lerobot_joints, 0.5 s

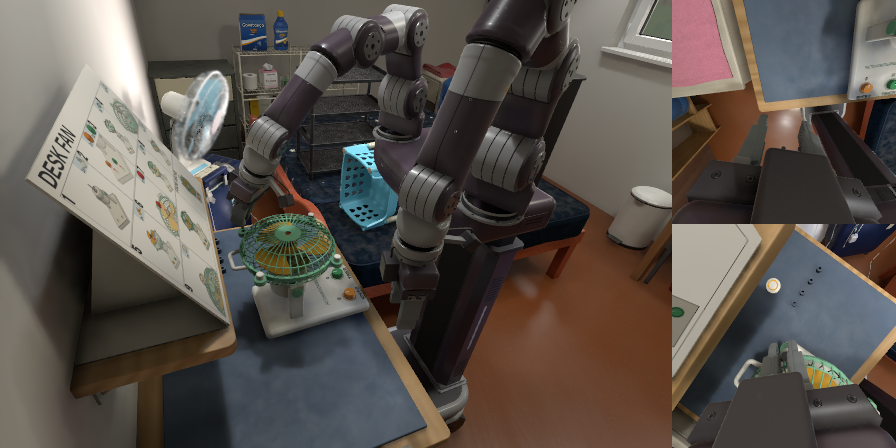R joints -24 15 67 47 -29 46 88, 517 -68 258, 27 -26 -93, -70 -72 0, 14. L joints 25 1 37 114 0 28 -43, 319 311 283, -1 0 -100, -31 -95 1, 45. Torso joints 806. Base. Camera 605 650 754, -34 -74 -58, -93 37 6
{"right_j1.pos": -24.3, "right_j2.pos": 15.0, "right_j3.pos": 66.9, "right_j4.pos": 47.5, "right_j5.pos": -29.2, "right_j6.pos": 46.1, "right_j7.pos": 88.1, "right_grip.pos": 14, "left_j1.pos": 25.2, "left_j2.pos": 1.3, "left_j3.pos": 37.3, "left_j4.pos": 113.6, "left_j5.pos": -0.1, "left_j6.pos": 28.2, "left_j7.pos": -43.1, "left_grip.pos": 48, "t1.pos": 806.0, "forward.pos": 0.0, "left.pos": 0.0, "turn_left.pos": 0.0}

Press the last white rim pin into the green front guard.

{"right_j1.pos": -23.9, "right_j2.pos": 16.0, "right_j3.pos": 67.7, "right_j4.pos": 47.2, "right_j5.pos": -29.9, "right_j6.pos": 44.7, "right_j7.pos": 88.8, "right_grip.pos": 0, "left_j1.pos": 25.1, "left_j2.pos": 1.3, "left_j3.pos": 37.3, "left_j4.pos": 113.6, "left_j5.pos": -0.1, "left_j6.pos": 28.2, "left_j7.pos": -43.1, "left_grip.pos": 48, "t1.pos": 806.0, "forward.pos": 0.0, "left.pos": 0.0, "turn_left.pos": 0.0}
